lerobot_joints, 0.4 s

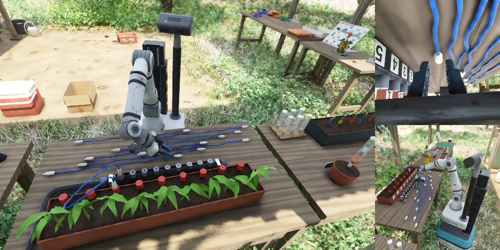R joints 0 15 105 44 78 59, 502 154 42, -17 68 -71, -97 -24 0, 23. Torso joints 186. Base. Camera 1111 208 726, -77 3 -64, -2 100 6
{"j1.pos": -0.1, "j2.pos": 14.9, "j3.pos": 105.1, "j4.pos": 44.4, "j5.pos": 77.8, "j6.pos": 59.3, "grip.pos": 21, "t1.pos": 186.3, "forward.pos": 0.0, "left.pos": 0.0, "turn_left.pos": 0.0}

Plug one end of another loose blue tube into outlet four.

{"j1.pos": -2.8, "j2.pos": 15.0, "j3.pos": 106.6, "j4.pos": 45.5, "j5.pos": 75.1, "j6.pos": 59.8, "grip.pos": 21, "t1.pos": 186.3, "forward.pos": 0.0, "left.pos": 0.0, "turn_left.pos": 0.0}
